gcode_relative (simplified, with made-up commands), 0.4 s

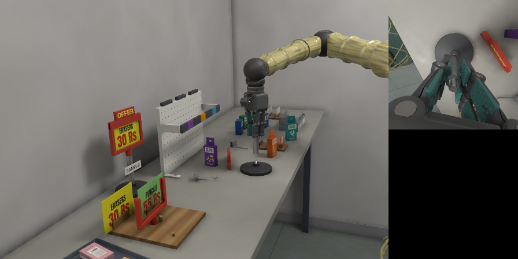R 571 -318 158, 1 1 -100, 63 -77 -1, 17. Base. Camera 547 1018 539, 18 -95 -26, -98 -18 -6

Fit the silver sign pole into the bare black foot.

G91 G1 X-0.7 Y-2.0 Z-12.2 A-0.4 B0.1 C0.4 S0.0
